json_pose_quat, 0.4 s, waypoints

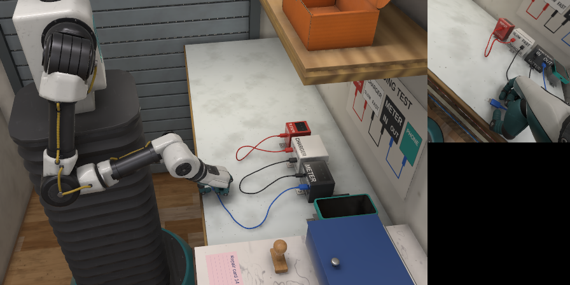R 324 -232 -5, 0 12 -99, 100 8 1, 12, tips 17 28 106, 18 66 108, 7 43 74, -10 40 66, -22 39 60. Base. Camera 136 -1095 907, 17 76 -63, 97 -24 -4
{"arm": {"position": [0.324, -0.232, -0.005], "rotation": [0.044, -0.676, -0.734, -0.044], "gripper": 0.012, "thumb": [0.017, 0.028, 0.106], "index": [0.018, 0.066, 0.108], "middle": [0.007, 0.043, 0.074], "ring": [-0.010, 0.040, 0.066], "little": [-0.022, 0.039, 0.060]}, "base": [0.000, 0.000, 0.000]}

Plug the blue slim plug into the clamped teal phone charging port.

{"arm": {"position": [0.323, -0.233, -0.007], "rotation": [0.044, -0.676, -0.734, -0.043], "gripper": 0.005, "thumb": [0.017, 0.033, 0.107], "index": [0.018, 0.061, 0.108], "little": [-0.021, 0.039, 0.059]}}
